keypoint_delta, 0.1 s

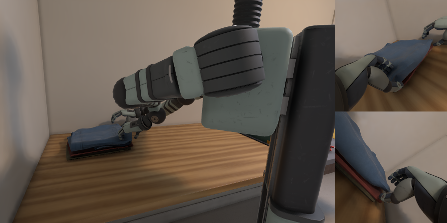R -268 317 1048, -63 77 -10, -71 -62 -33, 43, tips 12 11 105, 18 67 105, 4 67 105, -10 67 102. L -161 313 849, -19 84 52, 98 14 13, 43, tips 13 -11 104, 18 -67 105, 3 -67 105, -10 -67 102. Base. Camera 1156, 1 22 98, 100 -5 0

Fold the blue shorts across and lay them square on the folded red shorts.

R505493500497498499503504502t500500500i500500500m500500500r500501500 L502493496496499499505500500t500500500i500500500m500501500r499500500 B500500500
